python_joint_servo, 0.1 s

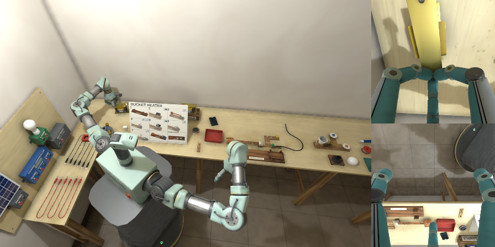R joints 153 76 -123 112 -124 145 68, 329 -437 256, 0 0 -100, 0 100 0, 142, tips 0 -82 147, 71 41 147, -71 41 147. L joints 119 82 -119 72 -121 109 -161, 385 656 78, 0 0 -100, -43 -90 0, 4, tips 0 10 133, 9 -5 133, -9 -5 133. Torso joints 264. Base. Camera -201 -574 1300, 49 40 -77, 61 -79 -2
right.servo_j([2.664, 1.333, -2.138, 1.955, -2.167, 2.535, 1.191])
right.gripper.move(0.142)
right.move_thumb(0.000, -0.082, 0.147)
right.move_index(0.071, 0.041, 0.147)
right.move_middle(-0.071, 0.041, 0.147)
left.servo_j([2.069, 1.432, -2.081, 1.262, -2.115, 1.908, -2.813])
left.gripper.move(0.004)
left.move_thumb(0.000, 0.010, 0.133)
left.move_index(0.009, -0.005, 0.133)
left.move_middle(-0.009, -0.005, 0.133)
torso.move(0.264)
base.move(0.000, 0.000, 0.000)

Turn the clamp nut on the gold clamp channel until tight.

left.servo_j([2.069, 1.433, -2.083, 1.262, -2.113, 1.908, -2.919])
left.gripper.move(0.000)
left.move_thumb(0.000, 0.003, 0.128)
left.move_index(0.000, 0.000, 0.126)
left.move_middle(0.000, 0.001, 0.126)
